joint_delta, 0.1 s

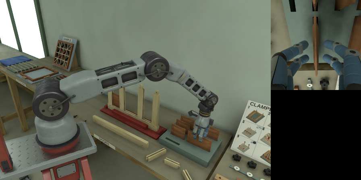R joints 98 72 57 0 51 -32, 55 -724 118, 0 0 -100, 41 -91 0, 32, tips 18 -23 147, 18 25 147, -18 24 147, -18 -25 146. Torso joints 587. Base. Camera -582 21 872, 79 -41 -45, -45 -89 1

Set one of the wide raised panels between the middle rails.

R500517491500490500491t500505500i500495500m500495500r500505500 B500500500
